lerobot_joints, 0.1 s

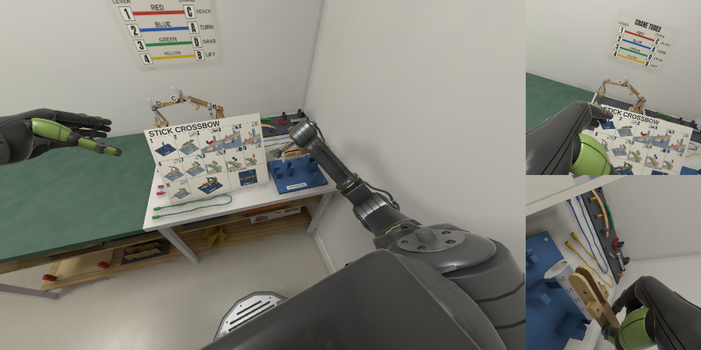R joints 29 37 -17 101 0 -92 8, 528 -432 150, -8 -57 -82, 99 -16 2, 3, tips 15 34 124, 15 61 125, 7 45 63, -10 42 56, -22 42 51. L joints 55 41 -19 124 61 -87 85, 489 133 408, 19 -76 -62, -97 -25 1, 96, tips 15 12 123, 21 -106 124, 4 -106 125, -13 -107 122, -28 -104 102. Torso joints 457. Base. Head -24 49. Camera 95 -33 623, 60 -27 -75, -41 -91 0
{"right_j1.pos": 29.2, "right_j2.pos": 37.1, "right_j3.pos": -17.1, "right_j4.pos": 101.2, "right_j5.pos": 0.4, "right_j6.pos": -92.0, "right_j7.pos": 8.2, "right_grip.pos": 4, "right_thumb_x.pos": 15.3, "right_thumb_y.pos": 34.5, "right_thumb_z.pos": 124.0, "right_index_x.pos": 15.5, "right_index_y.pos": 60.9, "right_index_z.pos": 124.9, "right_middle_x.pos": 6.8, "right_middle_y.pos": 44.9, "right_middle_z.pos": 63.0, "right_ring_x.pos": -9.7, "right_ring_y.pos": 42.2, "right_ring_z.pos": 56.3, "right_little_x.pos": -21.7, "right_little_y.pos": 41.6, "right_little_z.pos": 51.0, "left_j1.pos": 55.0, "left_j2.pos": 41.0, "left_j3.pos": -19.2, "left_j4.pos": 123.5, "left_j5.pos": 60.7, "left_j6.pos": -86.7, "left_j7.pos": 85.4, "left_grip.pos": 100, "left_thumb_x.pos": 15.0, "left_thumb_y.pos": 12.0, "left_thumb_z.pos": 123.1, "left_index_x.pos": 21.1, "left_index_y.pos": -105.7, "left_index_z.pos": 124.2, "left_middle_x.pos": 4.0, "left_middle_y.pos": -106.2, "left_middle_z.pos": 125.3, "left_ring_x.pos": -12.5, "left_ring_y.pos": -106.9, "left_ring_z.pos": 121.6, "left_little_x.pos": -28.1, "left_little_y.pos": -104.4, "left_little_z.pos": 102.2, "t1.pos": 457.3, "forward.pos": 0.0, "left.pos": 0.0, "turn_left.pos": 0.0, "pan.pos": -24.1, "tilt.pos": 48.7}

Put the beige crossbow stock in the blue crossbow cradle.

{"right_j1.pos": 27.4, "right_j2.pos": 35.6, "right_j3.pos": -18.2, "right_j4.pos": 100.7, "right_j5.pos": -1.7, "right_j6.pos": -90.5, "right_j7.pos": 10.2, "right_grip.pos": 0, "right_thumb_x.pos": 19.3, "right_thumb_y.pos": 65.3, "right_thumb_z.pos": 110.0, "right_index_x.pos": 21.3, "right_index_y.pos": 32.0, "right_index_z.pos": 110.4, "right_middle_x.pos": 6.8, "right_middle_y.pos": 45.0, "right_middle_z.pos": 63.1, "right_ring_x.pos": -10.6, "right_ring_y.pos": 42.0, "right_ring_z.pos": 56.7, "right_little_x.pos": -21.4, "right_little_y.pos": 41.6, "right_little_z.pos": 50.9, "left_j1.pos": 55.0, "left_j2.pos": 41.0, "left_j3.pos": -19.2, "left_j4.pos": 123.7, "left_j5.pos": 60.7, "left_j6.pos": -86.7, "left_j7.pos": 85.5, "left_grip.pos": 100, "left_thumb_x.pos": 15.0, "left_thumb_y.pos": 12.0, "left_thumb_z.pos": 123.1, "left_index_x.pos": 21.1, "left_index_y.pos": -105.7, "left_index_z.pos": 124.2, "left_middle_x.pos": 3.9, "left_middle_y.pos": -106.2, "left_middle_z.pos": 125.3, "left_ring_x.pos": -12.6, "left_ring_y.pos": -106.9, "left_ring_z.pos": 121.6, "left_little_x.pos": -28.1, "left_little_y.pos": -104.4, "left_little_z.pos": 102.2, "t1.pos": 457.3, "forward.pos": 0.0, "left.pos": 0.0, "turn_left.pos": 0.0, "pan.pos": -24.1, "tilt.pos": 48.7}
